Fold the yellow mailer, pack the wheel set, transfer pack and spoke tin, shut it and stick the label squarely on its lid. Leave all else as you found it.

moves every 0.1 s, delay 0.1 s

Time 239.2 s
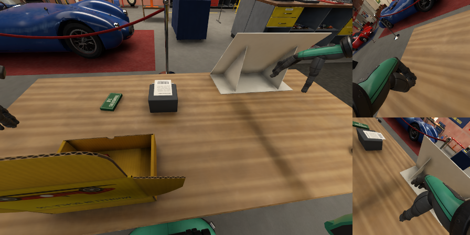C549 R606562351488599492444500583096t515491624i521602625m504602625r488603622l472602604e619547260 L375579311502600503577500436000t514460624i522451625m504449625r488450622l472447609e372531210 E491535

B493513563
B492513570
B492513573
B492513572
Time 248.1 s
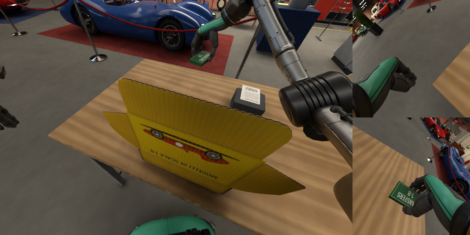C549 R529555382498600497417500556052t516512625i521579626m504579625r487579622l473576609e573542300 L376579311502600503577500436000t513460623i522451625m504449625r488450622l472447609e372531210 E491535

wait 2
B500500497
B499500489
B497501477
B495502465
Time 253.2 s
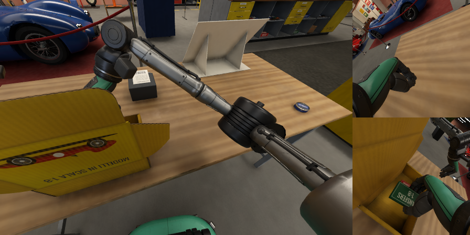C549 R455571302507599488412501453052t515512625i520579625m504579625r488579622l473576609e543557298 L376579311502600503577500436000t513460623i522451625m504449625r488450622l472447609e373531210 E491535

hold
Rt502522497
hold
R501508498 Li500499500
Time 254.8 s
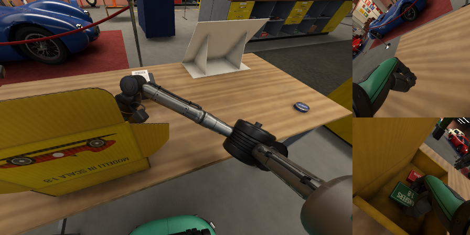C549 R457597299506599488412500453052t516512624i520579625m504579625r488578622l473576609e548570292 L376579311502600503577500436000t513460624i522451625m504449625r488450622l472447609e372531210 E491535

Rt500511499i500494499m500497499r500498500 Li500498500
Rt501500500i500499500m500499500r500499500
Rt500499500i500501500m500501500r500501500l500501500
Rt500499500i500502500m500502500r500502500l500502500 Li501498500
Rt500499500i500502500m500503500r500503500l500503500
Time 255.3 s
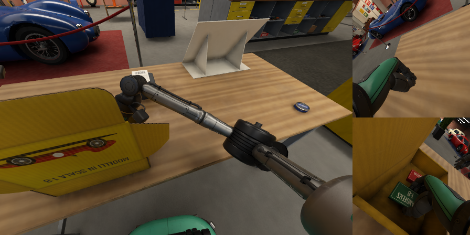C549 R457597299506599488412500453056t516509624i521580625m504580625r488579622l473576609e549570292 L376579311502600503577500436000t513460624i521451625m504449625r488450622l472447609e373531210 E491535

Rt500498500i500503500m500503500r500503500l500504500
Rt499494500i500508500m500508500r500510500l500512500
Rt499493500i500509500m500509500r500511500l500512500
Rt499495500m500507500
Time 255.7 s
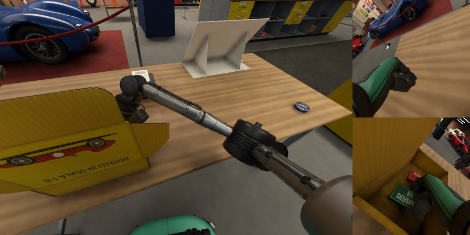C549 R457597299506599488412500453066t515505625i521587625m504586625r488587622l473587610e548570292 L376579311502600503577500436000t514460624i522451625m504449625r488450622l472447609e372531210 E491535

Rt500498500l500504499
Rm500502500
Rm501502500
Rt500501500
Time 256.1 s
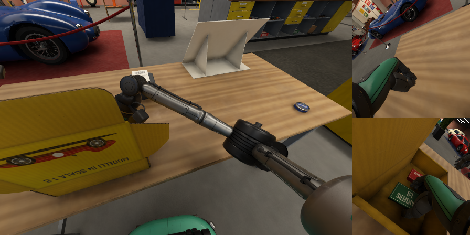C549 R457597299506599488412500453074t515502625i521591625m504591625r488592622l473593608e548570292 L376579311502600503577500436000t514460624i522451625m504449625r488450622l472447609e372531210 E491535

hold
R500498500
R500494500
R500485500
R500475499
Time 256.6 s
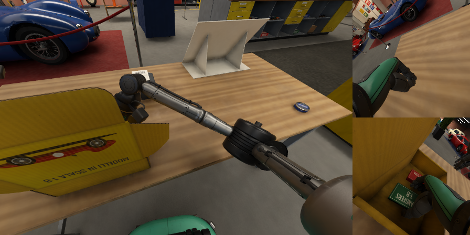C549 R457595299506599487412500453074t515502624i521591625m505592625r488592622l473593608e548570292 L376579311502600503577500436000t514460624i522451625m504449625r488450622l472447609e373531210 E491535

R500467500m499499500
R500464502
R499462504
R498461506e491476509
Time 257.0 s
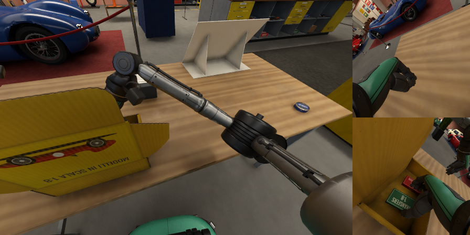C549 R456581300506599488412500453074t515502624i521591625m504591625r488592622l473593608e546565295 L376579311502600503577500436000t514460624i522451625m504449625r488450622l472447609e372531210 E491535

R498469505
R500485502
R500497500
hold
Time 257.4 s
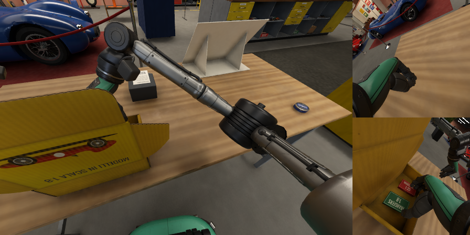C549 R456571302506599487412500453074t515502624i521591625m504591625r488592622l473593608e544558297 L376579311502600503577500436000t514460624i522451625m504449625r488450622l472447609e372531210 E491535

hold
R521499509500506500500t500494500i500506500m500506500r500506500l500505498
R542498518500513500500t500489500i500508501m500511500r500511500l499509496e544504503
R551497522500515500500e552503501
R550497521500515500500i500505500l500504498e548503496
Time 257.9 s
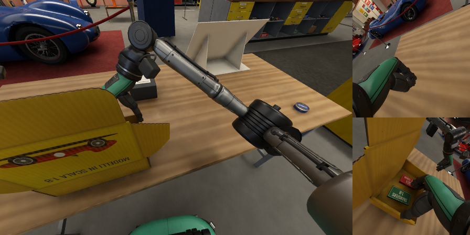C549 R470570308504599487406500467093t515492624i521599626m503601625r488602622l472601604e559559298 L376579311502600503577500436000t514460624i522451625m504449625r488450622l472447609e372531210 E491535

R549498520499515500500
R548498520499515499500
R549498521500515499500
R549497521500515500500
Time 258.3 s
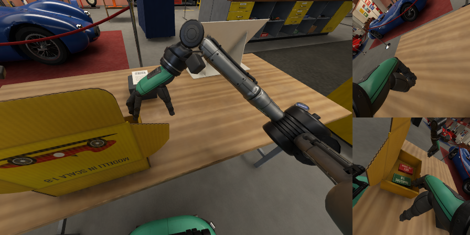C549 R488570315502599486401500486095t515491624i521600626m504602625r488603622l472602604e574561295 L376579311502600503577500436000t514460624i522451625m504449625r488450622l472447609e373531210 E491535

R549497521500515500500
R549498520500514499500
R549498520499514499500
R549497521499515500500
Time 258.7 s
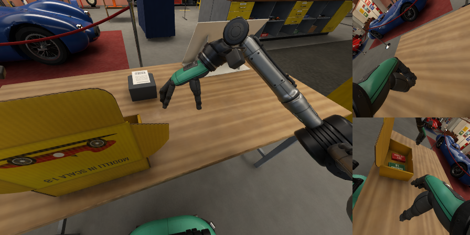C549 R510569324499599486400500509095t515491624i521600626m504602625r488603622l472602604e590560287 L376579311502600503577500436000t514460624i522451625m504449625r488450622l472447609e372531210 E491535

R549497521500515500500
R549498520500515500500 Li500498500
R549498520500515499500e526488481
R549498520500515499500e523487482
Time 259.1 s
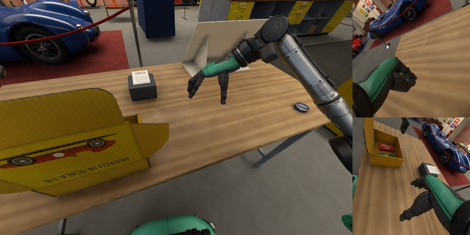C549 R534568334495599487406500534095t515491624i521600626m504602625r488603622l472602604e606556277 L376579311502600503577500436000t514460624i522451625m504449625r488450622l472447609e372531210 E491535

R548498520500515500500e520489482
R549499520500515500500e517489483 Lt500497499
R550500518500515500500
R551501515500516499500
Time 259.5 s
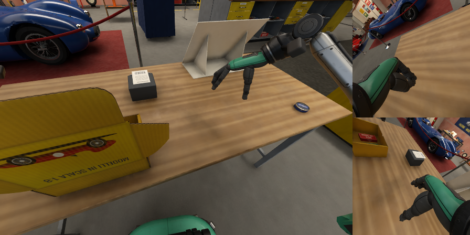C549 R555567343492599488416499554095t515491624i521600626m504602625r488603622l472602604e614551269 L376579311502600503577500436000t513460624i522451625m504449625r488450622l472447609e372531210 E491535

R551503513500517499500
R551504511500517500500
R552506509500518500500
R553507507500518499500
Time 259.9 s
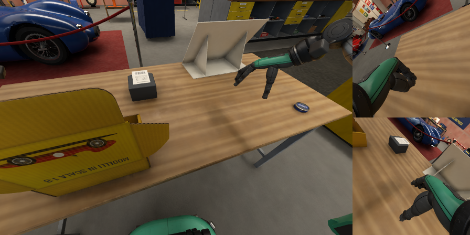C549 R575568348489599490430500572095t515491624i521600626m504602625r488603622l472602604e619547262 L376579311502600503577500436000t513460624i522451625m504449625r488450622l472447609e372531210 E491535

R552507506500518499500
R552507506500518500500
R552507506500518500500 Lt501496499
R552508506500518499500
